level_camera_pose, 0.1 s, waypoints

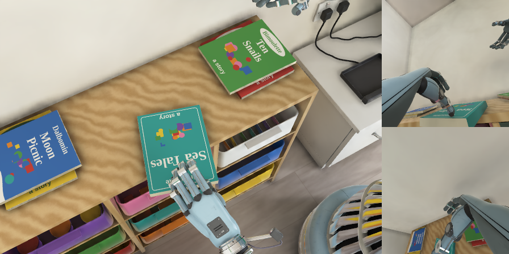R 165 602 605, -77 20 -61, -49 42 76, 108, tips 16 23 126, 25 155 127, 7 155 127, -11 156 122, -28 156 103. L 0 857 315, -19 54 82, 55 75 -37, 53, tips 16 -54 128, 25 -123 127, 7 -125 127, -11 -129 122, -27 -131 106. Camera 1685, -2 89 46, 100 2 0
R541651401423520439451542576108t500500500i500500500m500500500r500500500l500500500 L500714329481554582555575463053t500500500i500500500m500500500r500500500l500500500

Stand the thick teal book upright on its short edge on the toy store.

L498720325469545584546584471059t500503499i500495500m500497500r500499500
